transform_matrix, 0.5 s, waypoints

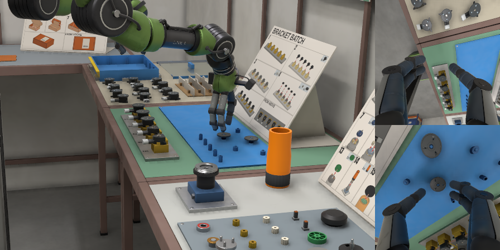R 513 19 851, 0 -1 -100, -64 -77 0, 47, tips 0 -32 145, 12 31 146, -12 31 146. L 331 401 991, 0 0 -100, 95 -32 0, 46, tips 0 32 145, 12 -31 147, -12 -32 147. Base. Camera 13 -1514 1311, 24 93 -28, 97 -25 2
right matrix: 0.766 -0.642 0.001 0.513 -0.642 -0.766 -0.005 0.019 0.004 0.003 -1.000 0.851; gripper: 0.047; thumb: 0.000 -0.032 0.145; index: 0.012 0.031 0.146; middle: -0.012 0.031 0.146
left matrix: 0.322 0.947 0.000 0.331 0.947 -0.322 0.001 0.401 0.001 0.000 -1.000 0.991; gripper: 0.046; thumb: 0.000 0.032 0.145; index: 0.012 -0.031 0.147; middle: -0.012 -0.032 0.147
base: 0.000 0.000 0.000

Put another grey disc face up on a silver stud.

right matrix: 0.767 -0.642 0.003 0.513 -0.642 -0.767 -0.007 0.019 0.007 0.003 -1.000 0.824; index: 0.012 0.032 0.146
left matrix: 0.322 0.947 0.000 0.332 0.947 -0.322 0.001 0.401 0.001 0.000 -1.000 0.991; gripper: 0.047; thumb: 0.000 0.033 0.145
